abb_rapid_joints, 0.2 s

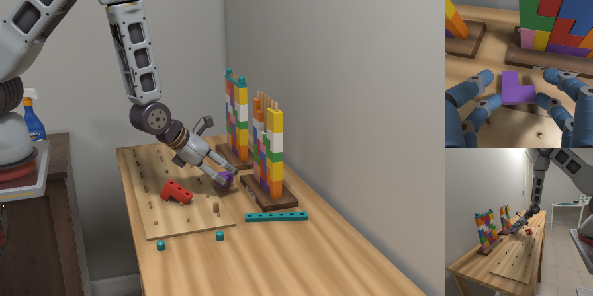R joints 23 39 133 139 39 -81, 792 -111 895, 69 16 -71, 21 -98 -1, 61, tips 19 -38 146, 18 38 147, -18 29 148, -18 -30 148. Torso joints 453. Camera 498 -1220 1386, 24 91 -35, 96 -27 -4
MoveAbsJ [22.9,38.5,133.5,138.7,38.8,-81.5], vmax, fine, tool0;
g_MoveTo 60.5;
Set_thumb [18.6,-38.5,146.4];
Set_index [18.4,38.1,146.5];
Set_middle [-18.4,29.1,148.1];
Set_ring [-18.4,-30.2,148.1];
Set_torso [452.8];

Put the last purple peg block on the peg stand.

MoveAbsJ [26.4,35.5,130.1,117.8,31.5,-57.4], vmax, fine, tool0;
g_MoveTo 61.3;
Set_thumb [18.6,-38.9,146.5];
Set_index [18.4,38.5,146.8];
Set_middle [-18.4,16.2,145.4];
Set_ring [-18.4,-18.5,146.1];
